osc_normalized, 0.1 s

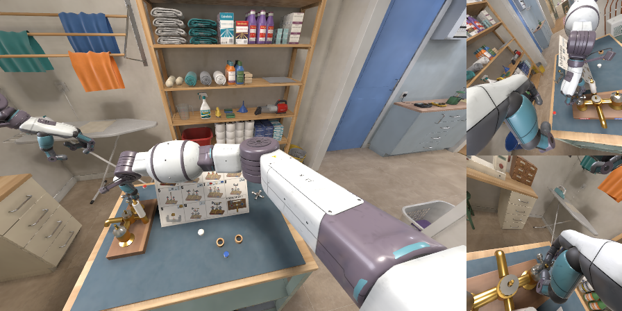R 667 354 137, -1 1 -100, 73 68 0, 6, tips 25 40 133, 27 78 135, 9 56 79. L 722 501 342, -1 1 -100, -45 89 1, 28, tips 24 -25 134, 25 -92 135, 9 -54 93. Base. Camera 123 -16 708, 79 -15 -59, -18 -98 0

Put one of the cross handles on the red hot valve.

[0.000, 0.000, 0.000, 0.000, 0.000, 0.000, 1.00, 0.000, 0.000, 0.000, 0.000, 0.000, 0.000, 0.000, 0.000, 0.000, 0.000, 0.000, 0.000, 0.000, 0.000, 0.000, 0.53, 0.000, 0.000, 0.000, 0.000, 0.000, 0.000, 0.000, 0.000, 0.000, 0.000, 0.000, 0.000]
